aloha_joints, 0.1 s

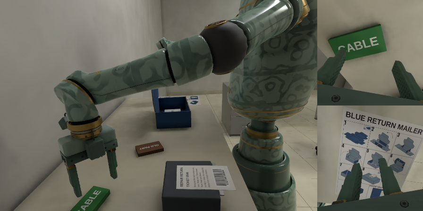R joints 66 47 -62 99 113 -122 59, 485 -265 138, 0 0 -100, 49 -87 0, 28. L joints 68 56 -71 53 106 -94 -13, 508 548 60, -2 5 -100, -60 -80 -3, 75. Torso joints 358. Base. Camera 270 866 349, 22 -93 -30, -97 -21 -7
[1.195, 0.983, -1.246, 0.931, 1.844, -1.639, -0.219, 0.68, 1.157, 0.817, -1.082, 1.732, 1.969, -2.125, 1.022, 0.26, 0.358, 0.000, 0.000, 0.000]

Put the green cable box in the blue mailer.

[1.196, 0.972, -1.239, 0.924, 1.809, -1.643, -0.369, 0.68, 1.157, 0.817, -1.082, 1.731, 1.969, -2.124, 1.021, 0.26, 0.358, 0.000, 0.000, 0.000]
